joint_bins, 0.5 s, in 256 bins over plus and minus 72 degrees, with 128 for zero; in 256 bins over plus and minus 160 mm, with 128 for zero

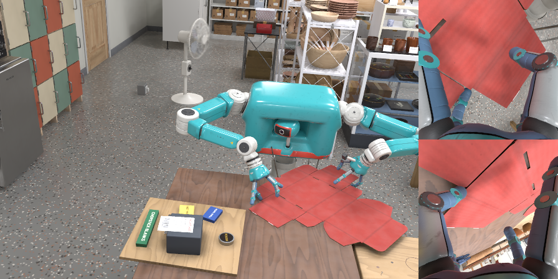R joints 81 55 -73 110 74 -51 23, 522 -86 39, 36 48 -80, 47 65 60, 76, tips 0 -46 123, 90 0 114, 0 44 123, -95 0 109. L joints 40 77 -33 131 -66 84 -72, 282 249 27, -34 -42 -84, -54 -64 54, 78, tips 0 45 123, 93 0 111, 0 -47 123, -95 0 110. Torso joints 292. Base. Camera 1880 -165 940, -89 -11 -45, -14 99 4

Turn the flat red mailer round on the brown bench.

129 141 127 156 141 117 114 161 128 129 128 128 128 128 128 128 128 128 128 128 141 115 122 100 127 141 118 153 128 128 128 128 128 128 128 128 128 128 128 128 128 128 128 128
